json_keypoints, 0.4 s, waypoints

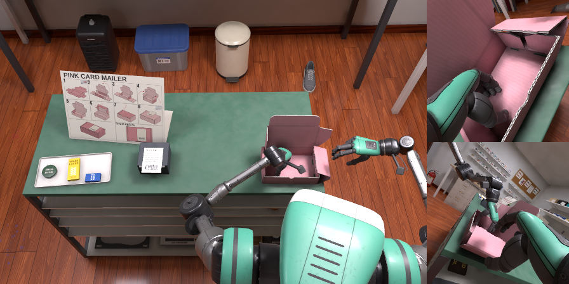R 524 -178 961, 1 57 -82, 3 82 57, 63, tips 15 8 124, 23 85 125, 6 86 125, -10 40 66, -22 39 60. L 525 39 860, -9 5 -99, -89 44 11, 39, tips 15 -19 124, 21 -72 125, 4 -74 125, -12 -76 121, -27 -78 109. Base. Camera -267 216 2237, 55 6 -83, 8 -100 -2
{"right": {"points": [523.7, -246.2, 1059.1, 523.4, -211.3, 937.1, 525.4, -143.7, 984.3], "thumb": [15.4, 8.2, 124.0], "index": [23.5, 85.5, 125.3], "middle": [6.3, 85.9, 125.3], "ring": [-9.8, 39.9, 66.1], "little": [-21.6, 39.4, 59.5]}, "left": {"points": [536.0, 32.9, 978.8, 498.2, 52.0, 862.7, 551.0, 26.0, 856.3], "thumb": [15.1, -18.7, 124.2], "index": [20.6, -72.0, 124.7], "middle": [4.0, -73.5, 124.8], "ring": [-12.3, -75.7, 121.2], "little": [-27.4, -78.1, 109.4]}, "base": [0.0, 0.0, 0.000]}

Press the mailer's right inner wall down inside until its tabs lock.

{"right": {"points": [523.7, -217.9, 1024.9, 523.9, -179.1, 905.5, 526.3, -119.1, 947.6], "thumb": [15.4, 17.1, 124.0], "index": [23.5, 81.5, 125.3], "middle": [6.3, 82.9, 125.3], "ring": [-9.8, 39.9, 65.6], "little": [-20.6, 39.4, 58.6]}, "left": {"points": [536.5, 33.0, 965.3, 492.8, 55.5, 851.1, 550.6, 26.9, 842.0], "thumb": [14.5, -18.7, 124.9], "index": [21.5, -80.3, 125.9], "middle": [4.0, -76.9, 125.6], "ring": [-12.3, -75.5, 121.2], "little": [-27.5, -78.2, 109.4]}}
